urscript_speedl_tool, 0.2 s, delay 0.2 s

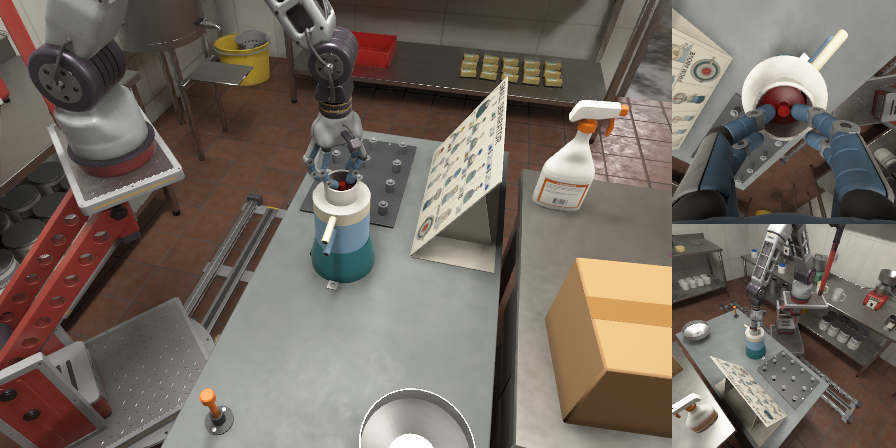R -12 604 738, 1 100 0, -90 0 -43, 17, tips 19 -17 147, 18 16 147, -18 34 147, -18 -33 147. Base. Camera 1625, -2 71 70, 100 3 0

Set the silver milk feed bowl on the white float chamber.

speedl(in_tool([0.000, 0.000, -0.023, 0.00, 0.00, 0.00]), a=5)
rq_move(228)
set_thumb([0.000, 0.000, 0.000])
set_index([0.000, 0.000, 0.000])
set_middle([0.000, 0.000, 0.000])
set_ring([0.000, 0.000, 0.000])
set_base([0.000, 0.000, 0.00])
